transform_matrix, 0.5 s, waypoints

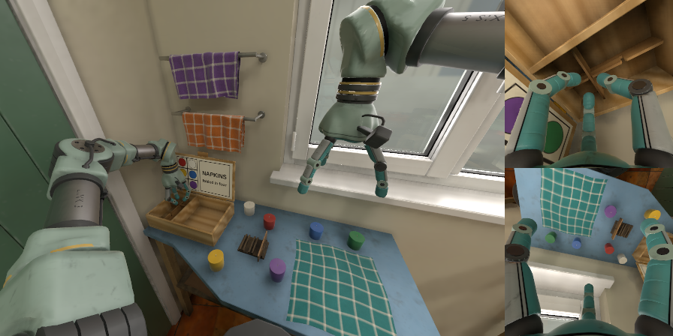R 446 82 368, 0 0 -100, 0 100 0, 142, tips 0 -82 147, 71 41 147, -71 41 147. L 416 666 69, 1 -2 -100, -97 -25 -1, 27, tips 0 22 146, 18 -11 146, -19 -11 146. Base. Head 34 28. Camera 101 55 551, 73 49 -47, 56 -83 0
right matrix: -1.000 0.002 -0.003 0.446 0.002 1.000 -0.001 0.082 0.003 -0.001 -1.000 0.368; gripper: 0.142; thumb: 0.000 -0.082 0.147; index: 0.071 0.041 0.147; middle: -0.071 0.041 0.147
left matrix: 0.255 -0.967 0.014 0.416 -0.967 -0.255 -0.016 0.666 0.019 -0.009 -1.000 0.069; gripper: 0.027; thumb: 0.000 0.022 0.146; index: 0.018 -0.011 0.146; middle: -0.019 -0.011 0.146
base: 0.000 0.000 0.000
head: 0.593 0.486

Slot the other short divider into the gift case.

right matrix: -1.000 0.002 -0.002 0.446 0.002 1.000 0.000 0.081 0.002 0.000 -1.000 0.368
left matrix: 0.060 -0.998 0.012 0.419 -0.998 -0.060 -0.021 0.610 0.021 -0.010 -1.000 0.105; gripper: 0.020; thumb: 0.000 0.018 0.145; index: 0.014 -0.007 0.144; middle: -0.014 -0.009 0.144
